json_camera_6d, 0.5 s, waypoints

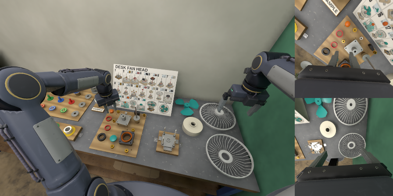R 371 53 548, 0 70 71, 98 14 -14, 110. L -205 65 730, 0 71 71, 88 -34 34, 34. Base. Camera 711, 0 -70 -71
{"right": {"position": [0.371, 0.053, 0.548], "rotation": [0.203, -0.697, 0.687, 0.979, 0.144, -0.143], "gripper": 0.110}, "left": {"position": [-0.205, 0.065, 0.730], "rotation": [-0.484, -0.619, 0.619, 0.875, -0.345, 0.340], "gripper": 0.034}, "base": [0.000, 0.000, 0.000]}

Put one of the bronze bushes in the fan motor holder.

{"right": {"position": [0.371, 0.053, 0.548], "rotation": [0.204, -0.698, 0.687, 0.979, 0.145, -0.143], "gripper": 0.110}, "left": {"position": [-0.216, 0.126, 0.809], "rotation": [-0.742, -0.479, 0.469, 0.670, -0.527, 0.523], "gripper": 0.034}, "base": [0.000, 0.000, 0.000]}
